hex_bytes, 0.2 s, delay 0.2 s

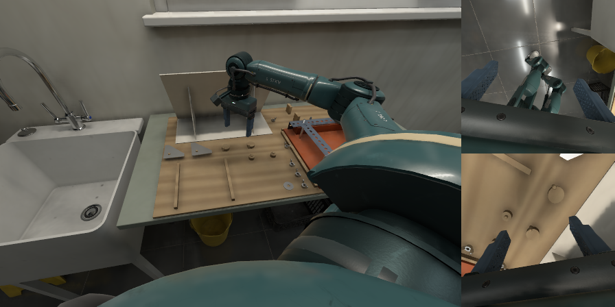R 25 369 529, 0 100 0, -77 0 64, 86. L -441 197 -119, 0 100 1, 22 -1 98, 110. Base. Head -39 43. Camera 486, 0 68 73, 100 0 0

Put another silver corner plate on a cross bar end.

9099A18BB7ED80A4BF385800800800800800800000800800800800800
